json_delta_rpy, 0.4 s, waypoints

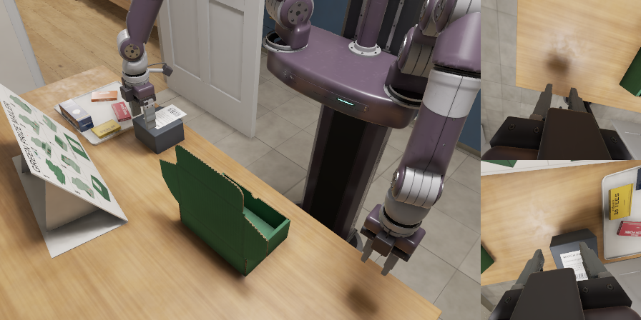R 435 -397 950, 1 1 -100, -13 -99 -1, 72. L 418 329 957, 0 -1 -100, -1 -100 1, 34. Base. Camera 930 385 1617, -56 -47 -68, -66 75 3

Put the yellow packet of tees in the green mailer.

{"right": {"position": {"x": -4.2, "y": -39.0, "z": -8.0}, "rotation": {"roll": -0.6, "pitch": 0.1, "yaw": -1.1}}, "left": {"position": {"x": -0.7, "y": 0.8, "z": -0.9}, "rotation": {"roll": 0.6, "pitch": 0.2, "yaw": 0.0}}}
